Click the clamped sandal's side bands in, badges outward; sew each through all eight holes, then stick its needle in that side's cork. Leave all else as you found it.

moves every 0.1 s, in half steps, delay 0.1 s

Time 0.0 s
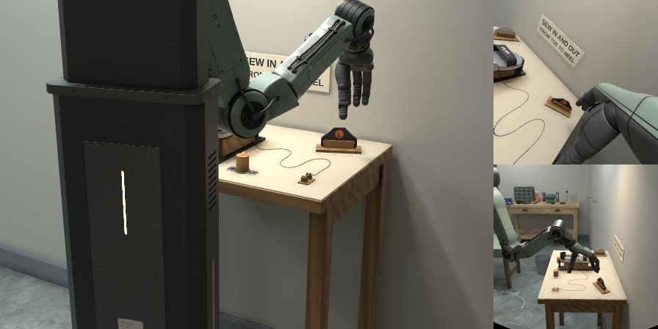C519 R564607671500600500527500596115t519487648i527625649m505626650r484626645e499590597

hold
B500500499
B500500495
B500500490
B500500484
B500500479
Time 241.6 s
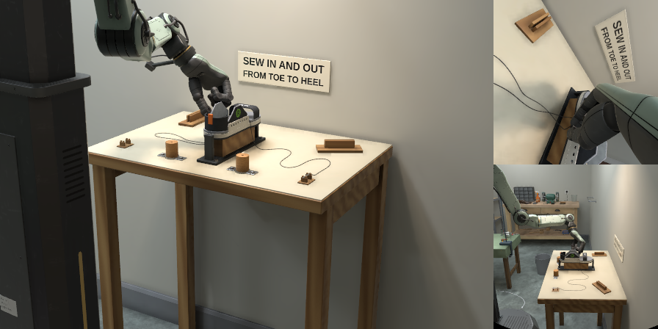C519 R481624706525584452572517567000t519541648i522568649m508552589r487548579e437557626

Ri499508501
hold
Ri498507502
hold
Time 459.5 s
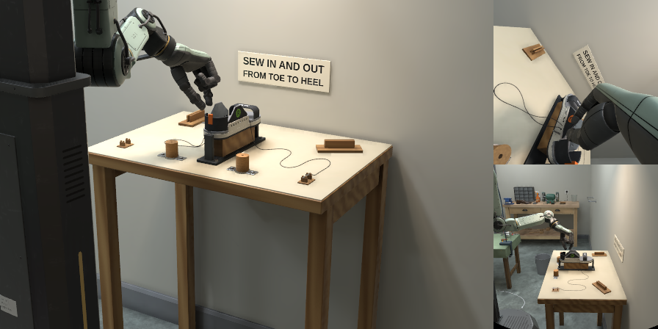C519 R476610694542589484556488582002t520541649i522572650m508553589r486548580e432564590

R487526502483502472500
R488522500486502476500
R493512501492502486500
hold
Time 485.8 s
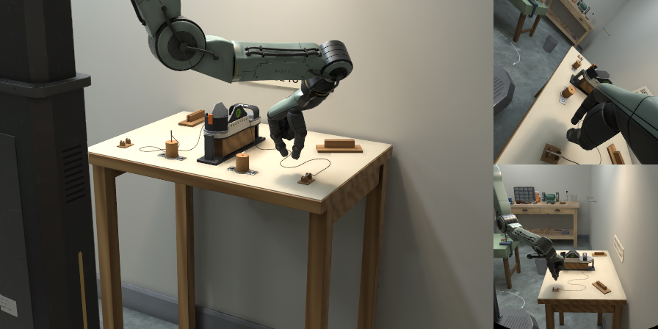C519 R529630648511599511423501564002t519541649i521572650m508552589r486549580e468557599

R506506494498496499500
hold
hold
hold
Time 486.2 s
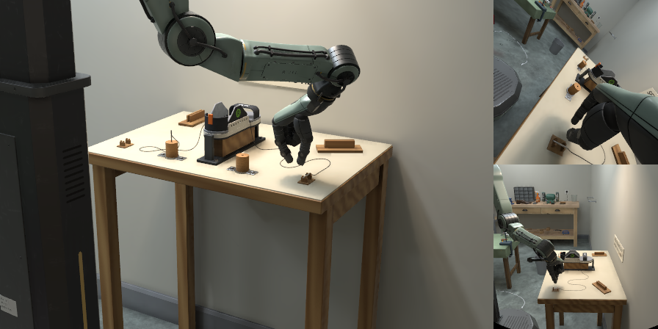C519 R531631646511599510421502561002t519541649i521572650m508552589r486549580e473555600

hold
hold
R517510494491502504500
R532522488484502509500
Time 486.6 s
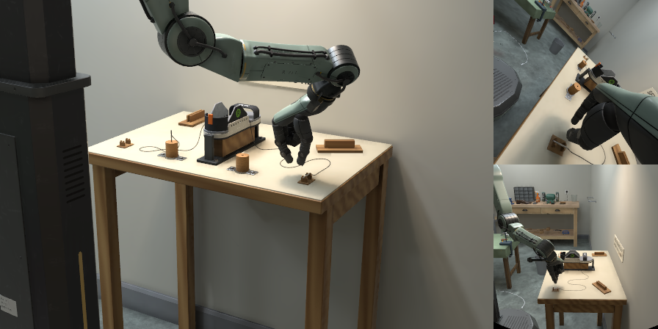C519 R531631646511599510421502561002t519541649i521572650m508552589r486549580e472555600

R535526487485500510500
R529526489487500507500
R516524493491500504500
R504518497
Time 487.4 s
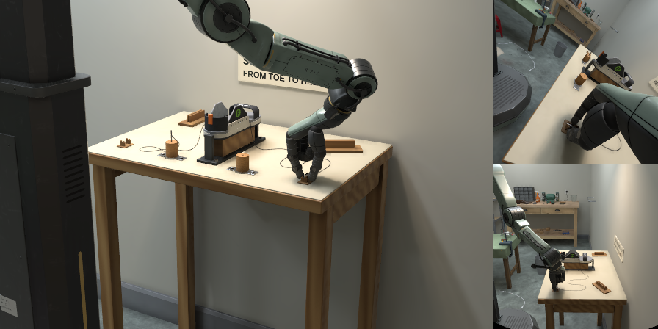C519 R538640643504600497421505561002t519541649i521572650m508552589r486549580e490544606

hold
R500500500
hold
hold
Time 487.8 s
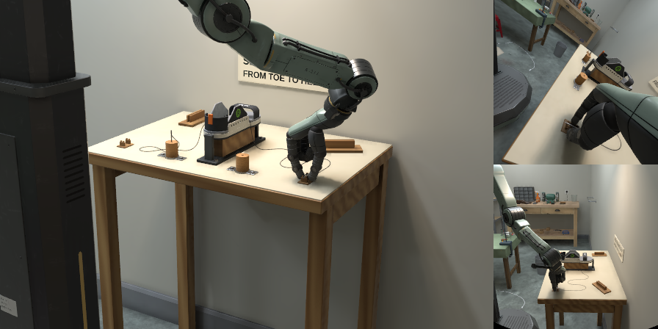C519 R538640643504600497421505561002t519541649i521572650m508552589r486549580e490544606

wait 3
Rt500502500i500498500
Rt500505500i501495500
hold
R498500499t500505500i501494500
R498500499t500504500i501493500
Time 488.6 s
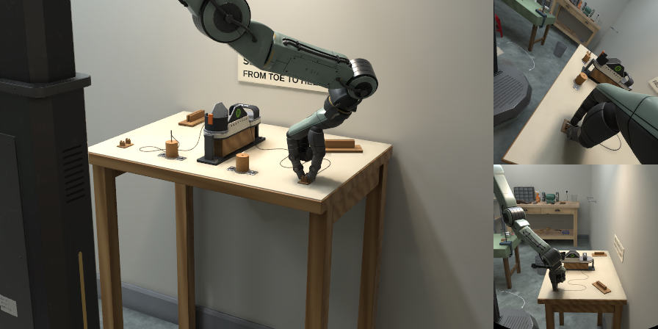C519 R538640643504600498421505561000t520545649i522569651m508552589r486549580e490544606

Rt500502500
Rt500503499i500495498m500500499r500500499
Rt501505498i501494497m500500496r500500496
Rt501507498i501493498
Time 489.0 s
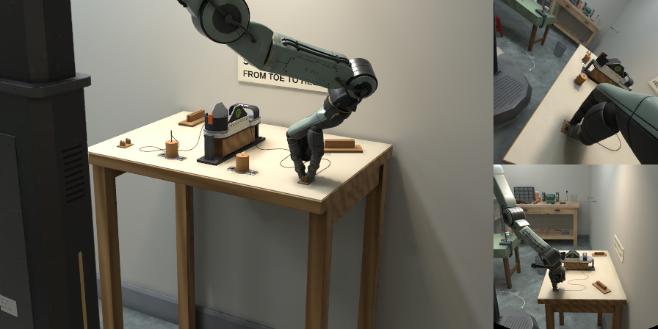C519 R538640643504600498421505561000t519546649i522566651m508552589r486549579e489545606

Ri501493498m500500496r500500496
Rm500500496r500500497
Rm500500496r500500497
hold
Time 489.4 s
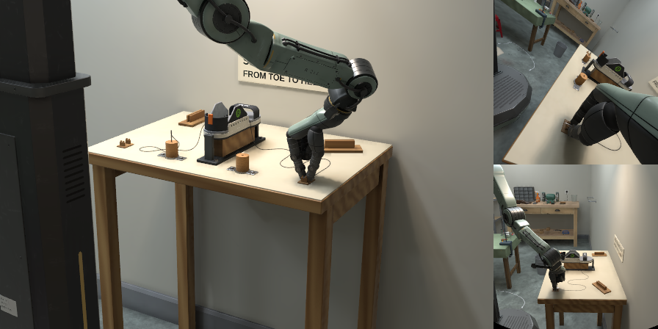C519 R538640643504600497421505561000t519547649i522564650m508553584r486549574e489545606

R500498500m500500498r500501498
R499488502
R498478504500504500500
R494474515499516502500
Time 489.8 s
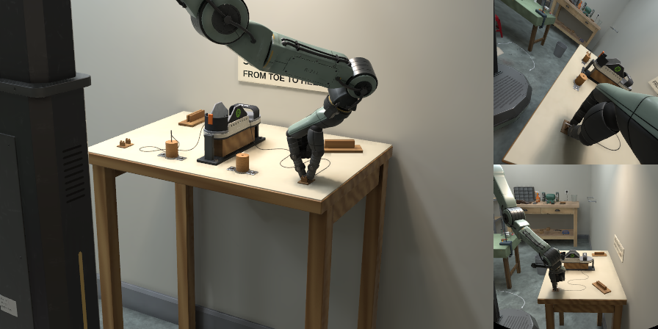C519 R538639643504600497421505561000t519547649i522564650m508553581r486550572e488545605

R490472526499528502500
R485474531498536504500
R484476533498538504500
R487480536501536503500
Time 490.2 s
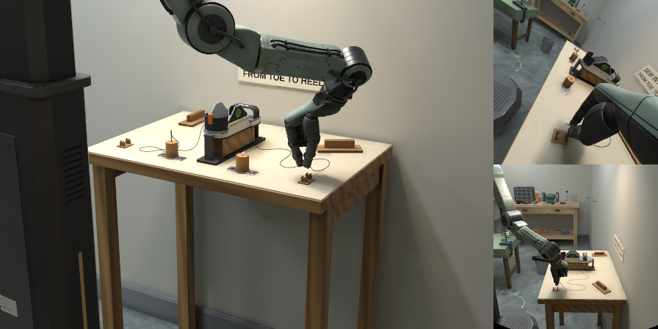C519 R536633647502600496434504575000t519547649i522564650m508553581r486550572e481550604

R488484539501536503500
R488486539498536504500
R487486541498536504500
R489486542499536502500
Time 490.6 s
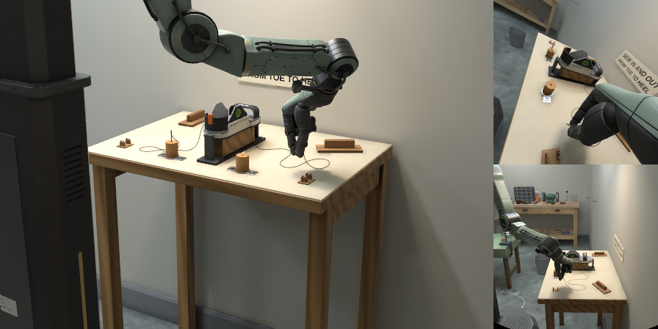C519 R533629655499600495454504589000t519547649i522564650m508553581r486550572e473554603

R487490541499536502500
R487490541500536504500
R487490541500536504500
R487490541499536502500
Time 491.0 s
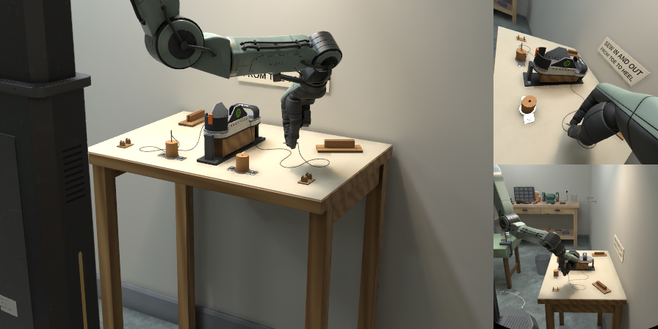C519 R530626664495600494481505598000t519547649i522564650m508553581r486550572e466557603

R487490541499536502500
R487490541499536502500
R485492540499536502500
R484490541501536503500
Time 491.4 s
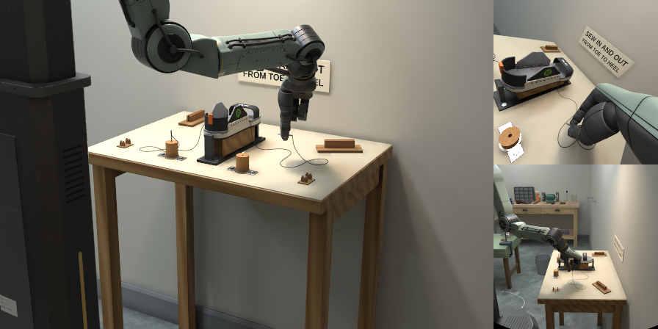C519 R527624673490599495508506599000t519547649i522564650m508553581r486550572e459559603

R484490541500536504500
R481490542498536504500
R479494543499534502500
R470498543499532502500
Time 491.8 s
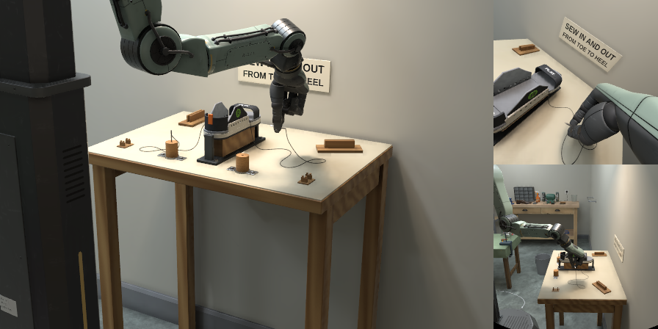C519 R522621683486599497538508592000t519547649i522564650m508553581r486550572e454560604

R463500542499530502500
R461504538499524502500
R462508532500518500500
R467506523500510500500
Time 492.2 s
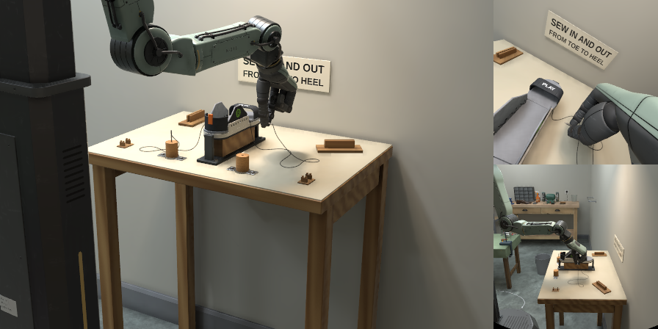C519 R515622692484599499558510581000t519547649i522564650m508553581r486550572e449561605

R475502516
R486500508502500501500
hold
hold
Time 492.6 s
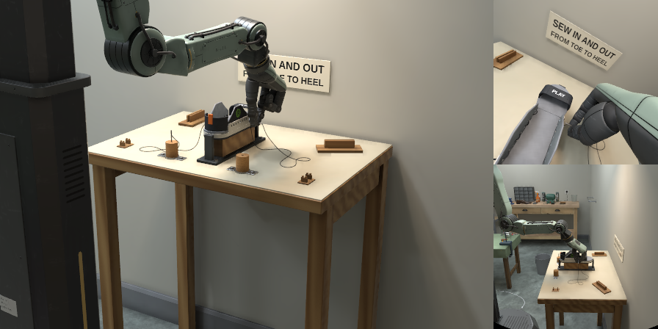C519 R509622696484599500561510578000t519547649i522564650m508553581r486550572e447562605

hold
hold
hold
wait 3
R496498503498500499500
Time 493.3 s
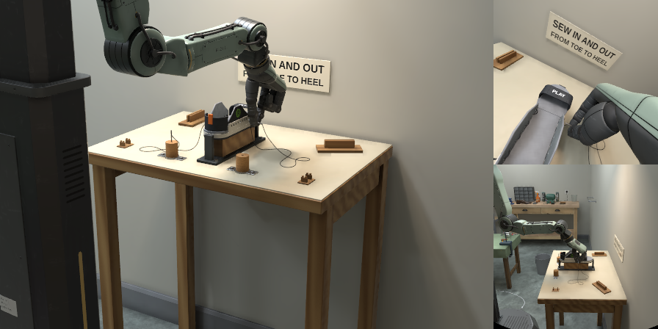C519 R509622696484599500561510579000t519547649i522564650m508553581r486550572e447562605

R490496506
R490498506
R493500505
hold
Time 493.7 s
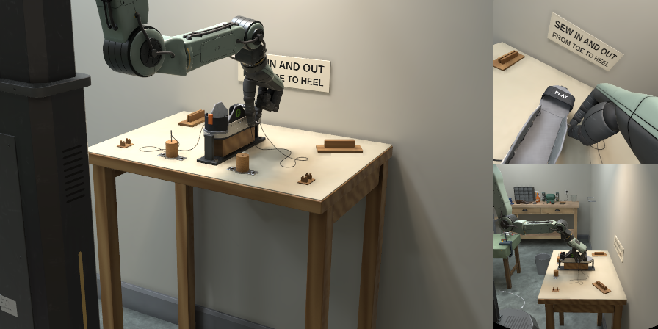C519 R508622697484599500561510578000t519547649i522564650m508553581r486550572e446562605

hold
hold
R497498501501500503500
R494498503503500506500
R496500503505500507500
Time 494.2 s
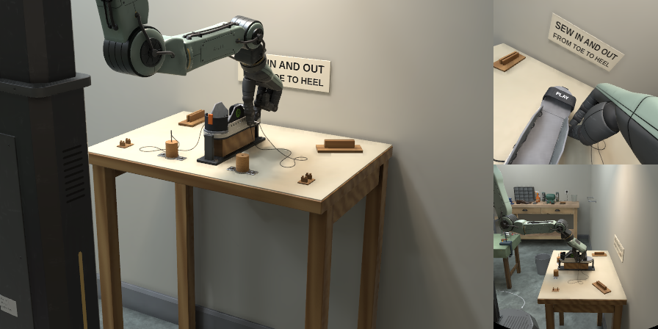C519 R507622697483599500561510579000t519547649i522564650m508553581r486550572e446562605

R497500501505500507500
R500500500505500507500
R500502500505500507500
hold
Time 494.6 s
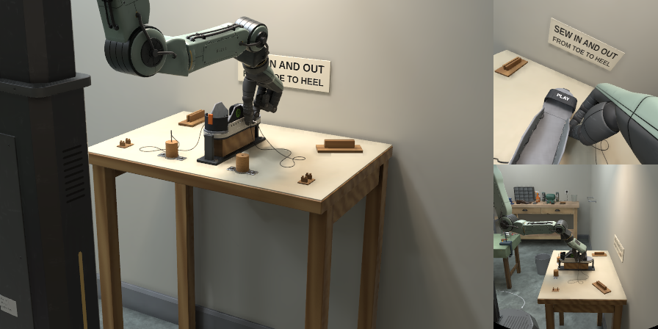C519 R506622698478597503560511579000t519547649i522564650m508553581r486550572e447562605

hold
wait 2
Rt501505498i501495498
Rt500501499i500500499m500500504r500499503
Rt500496500i499506500m500500507r500499506
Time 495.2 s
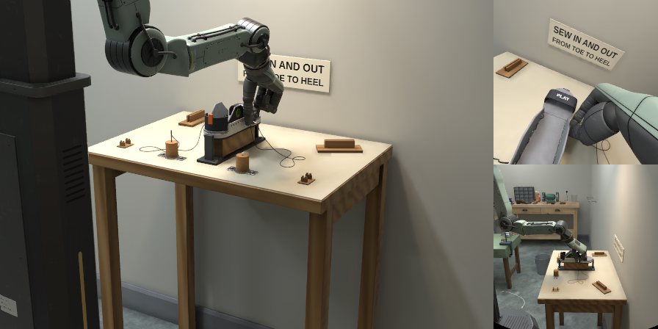C519 R506622698476597505560511579000t519547649i522564650m508553581r486550572e447562605

Rt500494500i499507500m500500508r500499507
Rt500494500i499507500r500500505
Rt500497500i499503500r500500503
Ri500501500m500500501
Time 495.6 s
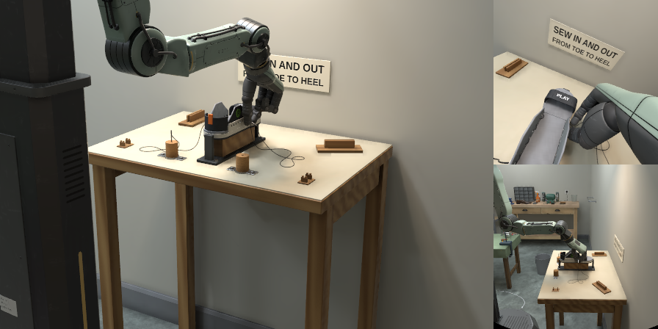C519 R506622698476597505560511579001t519541649i521571650m508552589r487549579e447562605

hold
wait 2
R507502495507500513500
R515506490513502523500
R520506488515504527500
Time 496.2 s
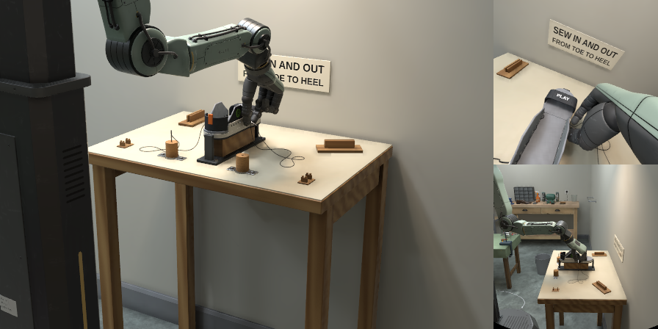C519 R506622698473596506560512579003t519540649i521572650m508552590r487549580e448561605

R520508488517504528500
R518508487517502528500
R518506487517502528500
R518508487514504528500
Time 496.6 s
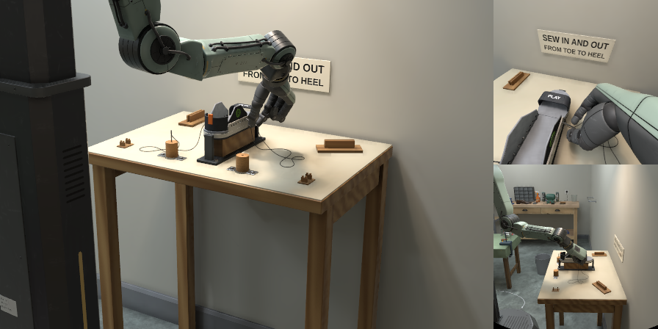C519 R510624696454587518559515579003t519540649i521572650m508552590r487549580e455560606

R518508487514504528500
R517508489515504527500
R515508490514504524500
R510504494508502514500
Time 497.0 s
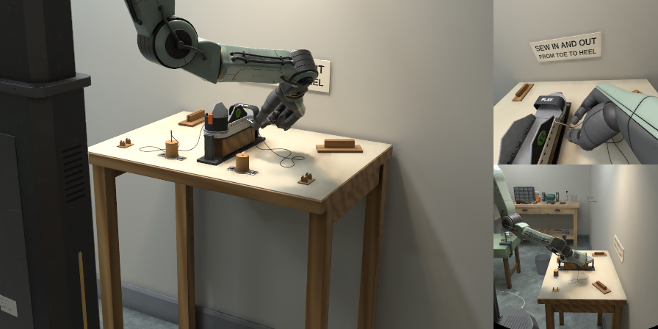C519 R513625693437572529557518580003t519540649i521572650m508552590r487549580e464557607

hold
hold
hold
R498500499500500500500
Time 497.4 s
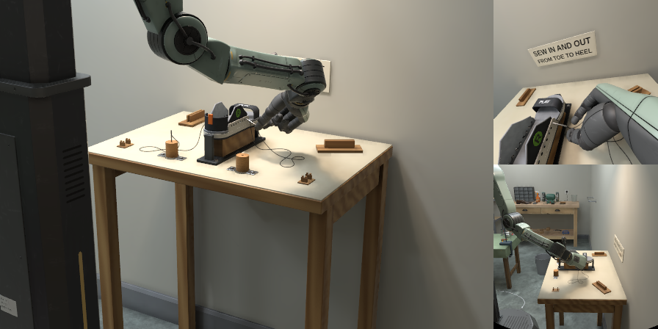C519 R514625693433567532557519580003t519540649i521572650m508552590r487549580e467556608

hold
hold
hold
R493502505504498505500
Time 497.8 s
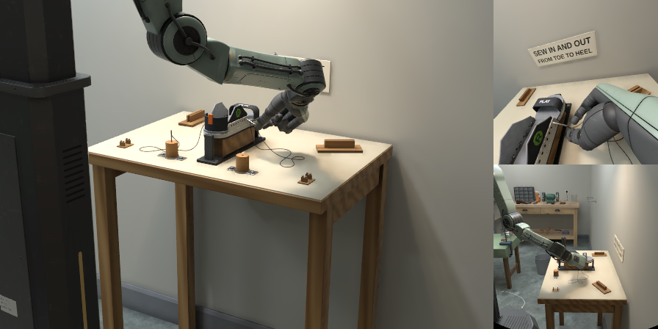C519 R514625693433567532557519580003t519540649i521572650m508552590r487549580e467556608

R485504510508496511500
R483502514509496512500
R486500513509498512500
R490502506505498507500
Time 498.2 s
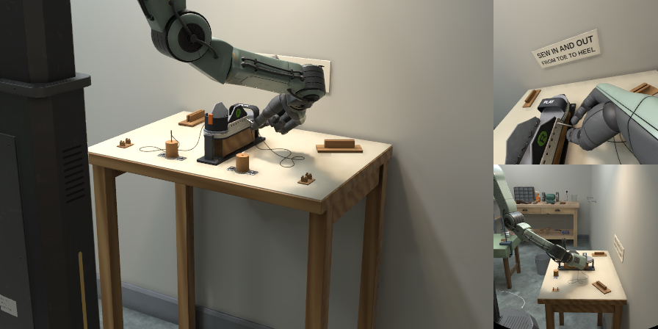C519 R511625695428561534554519582003t519540649i521572650m508552590r487549580e470554609

hold
hold
hold
R500500500
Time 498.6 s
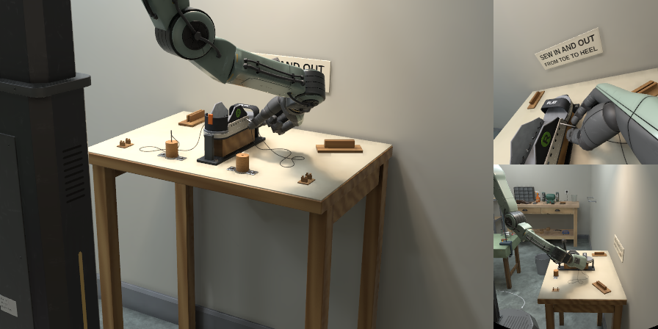C519 R510625695426558534553518583003t519540649i521572650m508552590r487549580e471554610

R500498500
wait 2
Rt500502500i500499500
Rt500505500i500496500
Ri500496500
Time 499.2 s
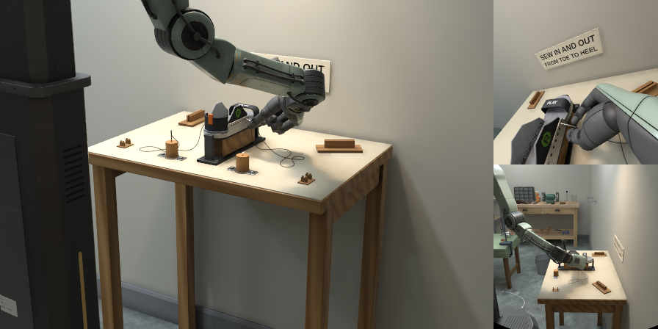C519 R510625695426558534553518583002t519541649i521572650m508552590r487549580e471554610

Rt500505500i500495500
Rt500504500i500495500
Rt500504500i500495500
Rt500501500i500498500
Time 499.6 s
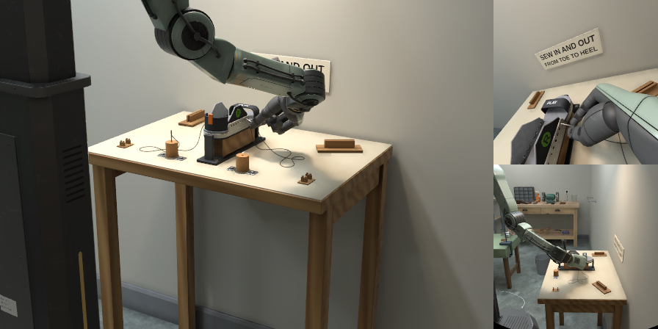C519 R510625695426558534553518583000t519546649i522567651m508552590r487549580e471554610

Rt501504498i501495498m500500498r500500498
Rt501505498m500499496r500500496
Rt501507498i501493498
Rm500500496r500500496
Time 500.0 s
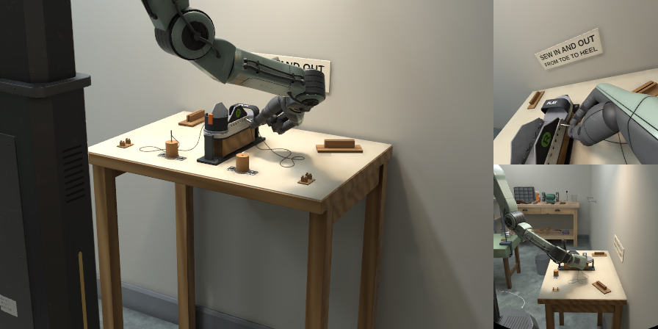C519 R510625695426558534553518583000t519547648i522565650m508552588r487549578e471554610

Rm500500496r500500497
Rm500500496r500500497
Rm500500497r500501497
hold
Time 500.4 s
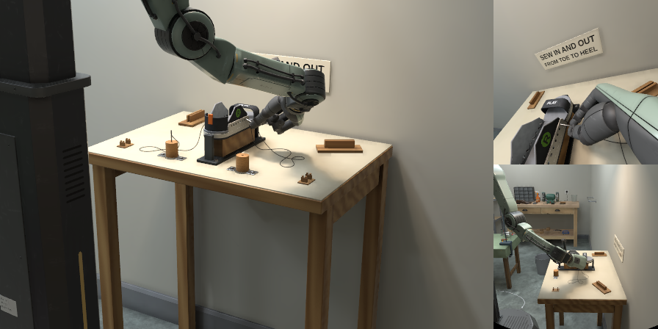C519 R510625695426558534553518583000t519547649i522565651m508552583r487549574e471554610

Rm500501498
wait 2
R499498502497500494500
R499494502493498487500
R499492502492496486500
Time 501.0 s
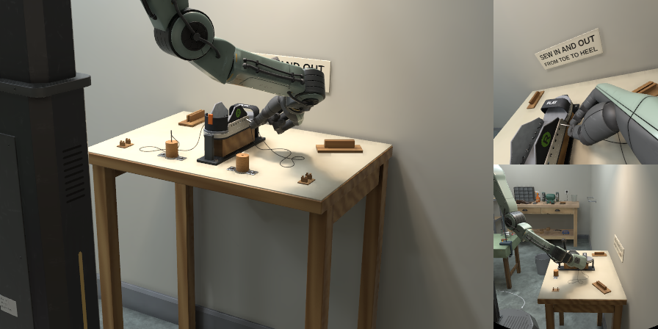C519 R510625695426558534553518583000t519547649i522565651m508553580r487550572e470554610

R499494502490498485500
R500494504491498484500
R498492504493498484500
R493492505
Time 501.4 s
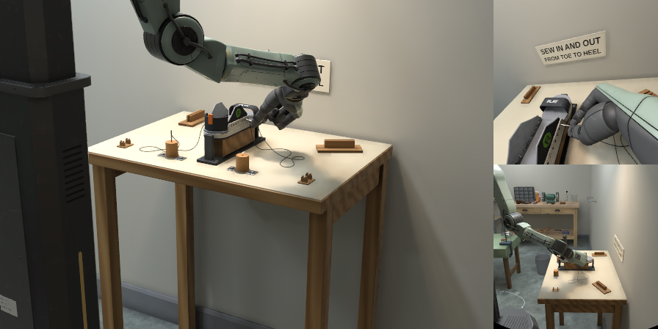C519 R510624696433569528553518583000t519547649i522565651m508553580r487550572e465556609

R486496508
R487500507503498504500
R491500504505500507500
R496500503503500506500
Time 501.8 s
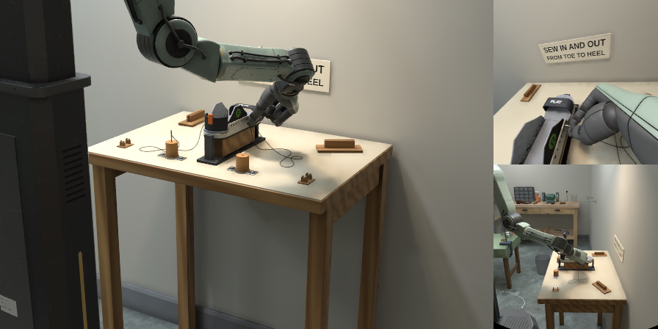C519 R508623697436572526553517583000t519547649i522565651m508553580r487550572e463557608

hold
hold
hold
hold
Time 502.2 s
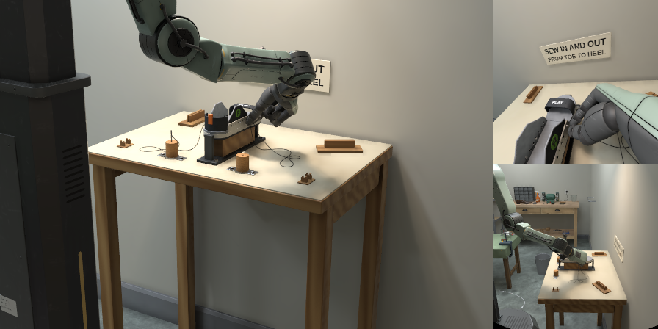C519 R507623697434570527553517583000t519547649i522565651m508553580r487550572e463557609

hold
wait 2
Rt501505498i501495498m500500501
Rt500501499i500499499m500500504r500500503
Rt500496500i499505500m500500507r500499507
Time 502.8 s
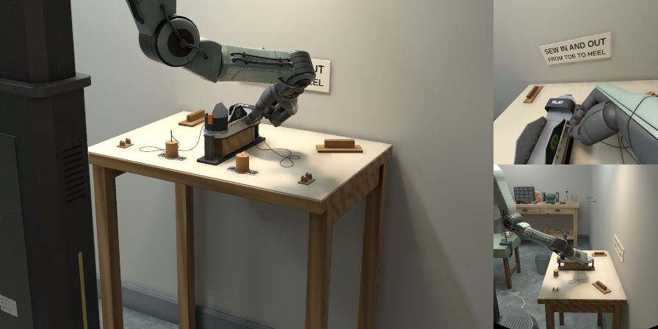C519 R507623697434570527553517583000t519547649i522565651m508553580r487550572e463557609

Rt500494500i499506500m500500508
Ri499506500m500500506r500499505
Ri500503500m500500503
hold
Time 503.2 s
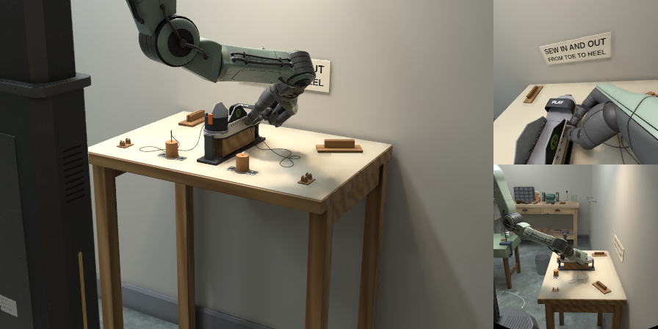C519 R507623697434570527553517583001t519542648i521571650m508553589r487548579e463557609

hold
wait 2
R507488495498500495500
R513474493497500489500
R507470495493500480500
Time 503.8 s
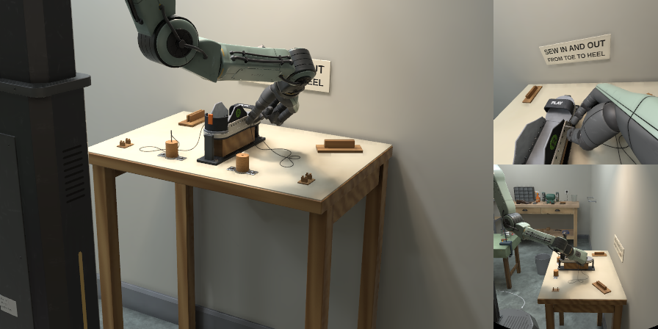C519 R508622697435571527553517583002t519541648i522571650m508553590r487548580e463557608

R498472499489500474500
R496472500489498471500
R495472502490498469500i500499500
R495474502490498469500t500501500
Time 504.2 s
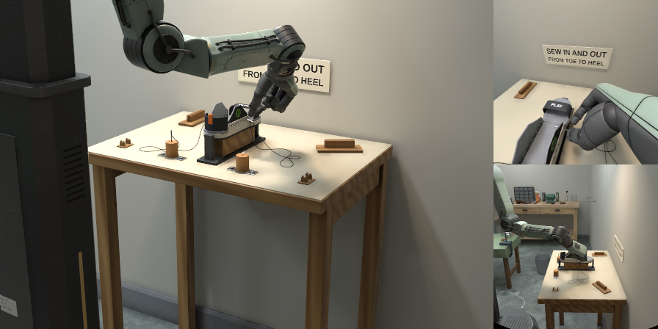C519 R509615696452585521556512582002t519541648i522571650m508553590r487548580e456560605

R492474502489498471500
R488474505489500471500
R484476507489500471500
R480478512490498469500
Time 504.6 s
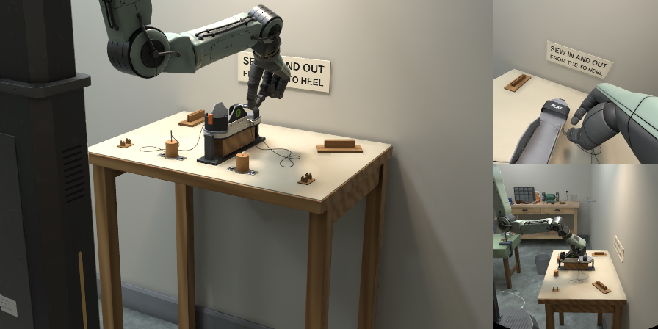C519 R508610696473595513557505582001t519542648i522571650m508553590r487548580e449562603

R474480513488498468500
R472480514489500471500
R474482513490500476500
R485488510494498485500
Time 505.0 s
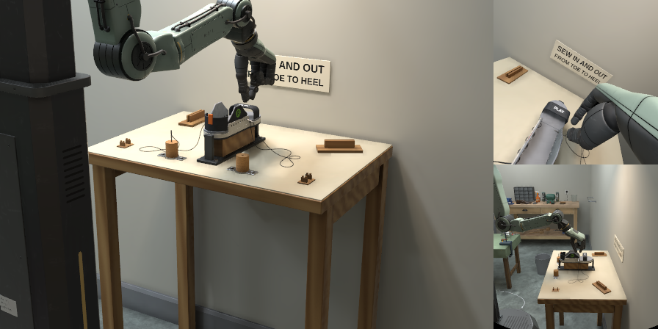C519 R504606699496600505557499582001t519542648i522571650m508553590r487548580e442563601

hold
R500500500
hold
hold
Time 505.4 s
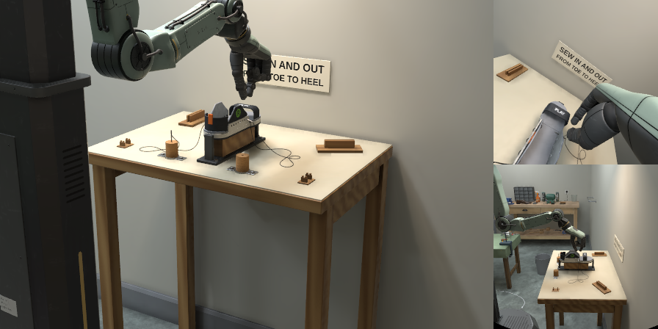C519 R503605700500600503557497582001t519542648i522571650m508553590r487548580e441563601

hold
hold
hold
R484508509499500497500t500502500i500498500
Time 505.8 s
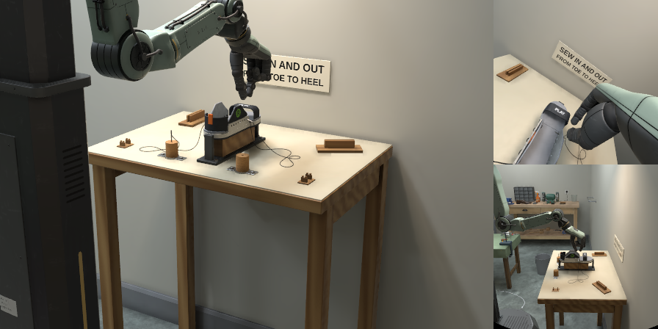C519 R503605700500600503556498582001t519542648i522571650m508553590r487548580e441563601

R468516517499498493500t500501500m500500499r500500499
R473532512499498493500m500499500r500500501
R488544505499500497500t500501500i500498499r500501500
R499546502m500500499r500500499
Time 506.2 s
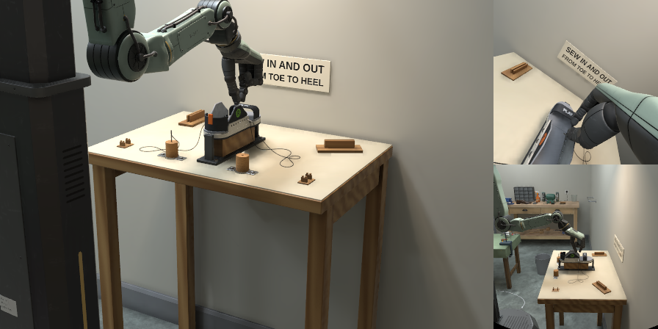C519 R498610702503600502556496583000t519543648i522569650m508552589r487548580e439563600

R505542498500500500500t500499500i500499500m500501500r500500499
R505534496t500501500i500499500m500500499
R502524496t500501500m500500499r500500499
R501514498t500501500i500501500m500500501r500500501
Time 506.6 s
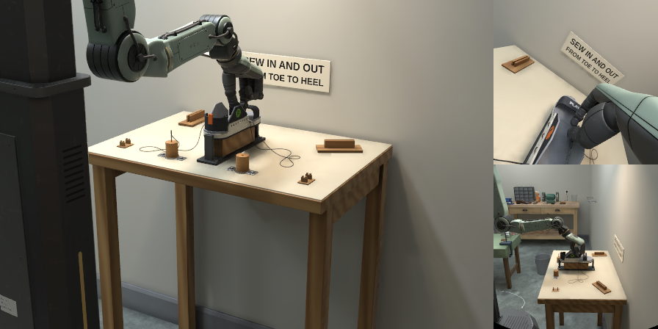C519 R499618702503600502556496583000t519544648i522567650m508552589r487548579e439563599

R500508500
R500504500
R500502500
hold
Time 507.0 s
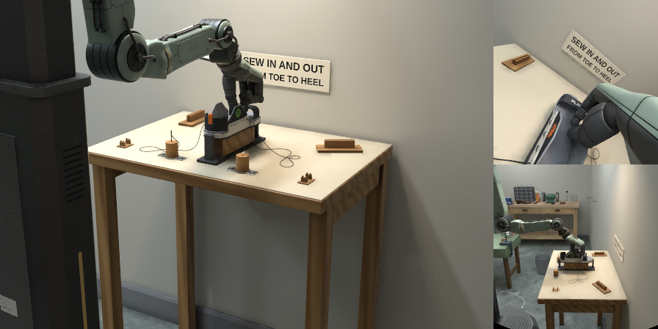C519 R499620701503600502556496583000t520544648i522568650m508553590r487548580e439563599

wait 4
Rt500503500i500498500
Rt500504500i500496500
Rt500504500
Rt500504500i501495500
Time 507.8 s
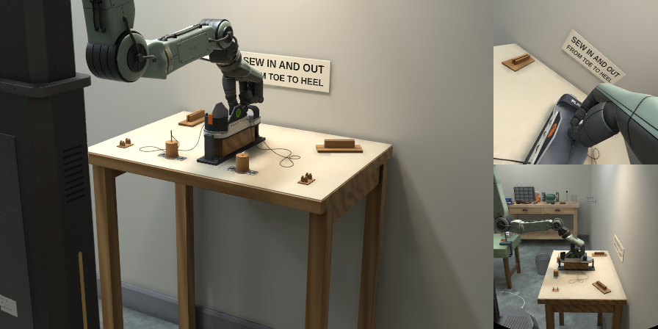C519 R498620701503600502556496583000t520546649i522567650m508553590r487548580e439563599

Rt500501499i500499499m500500499r500500499
Rm500500498
Ri500500499r500500498
Rm500500498
